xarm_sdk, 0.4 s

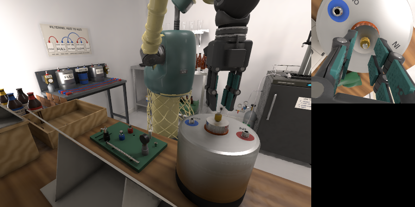R 856 -252 1081, 1 0 -100, 34 94 0, 30. Camera 1137 -520 1219, -88 28 -38, 31 95 -1
arm.set_servo_cartesian([856.3, -251.8, 1081.4, 179.8, 0.5, 159.9])
arm.set_gripper_position(227)

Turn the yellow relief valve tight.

arm.set_servo_cartesian([857.1, -250.0, 1065.2, 179.8, 0.5, 159.8])
